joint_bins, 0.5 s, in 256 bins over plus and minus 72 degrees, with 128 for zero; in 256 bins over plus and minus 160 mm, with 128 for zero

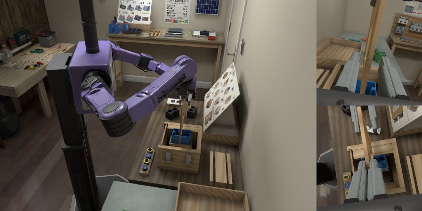R joints 119 75 79 118 92 89 -55, 452 -218 374, 15 47 -87, 95 -31 0, 5. L joints 63 22 102 75 141 67 -114, 485 -116 276, -31 -95 0, -95 31 1, 33. Torso joints 823. Base. Camera 199 -1162 934, 12 84 -54, 99 -14 1

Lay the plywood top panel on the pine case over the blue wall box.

128 128 128 128 128 128 128 0 128 127 128 128 128 127 129 90 128 128 128 128
